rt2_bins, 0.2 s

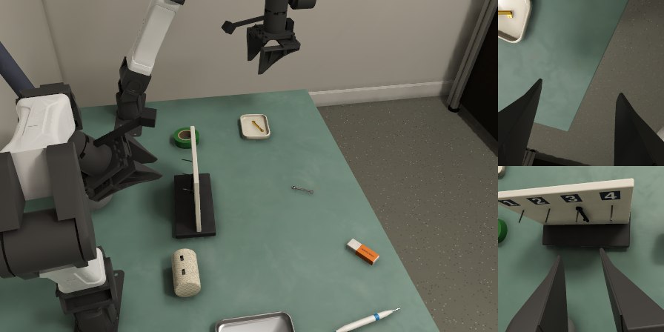R 157 -90 156, 56 28 -78, 25 -95 -16, 38. L 394 357 112, -3 -3 -100, -26 97 -2, 75. Camera 247 -731 722, 10 74 -66, 99 -10 4

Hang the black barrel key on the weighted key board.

0 128 126 128 126 128 127 127 128 128 128 128 128 128 0
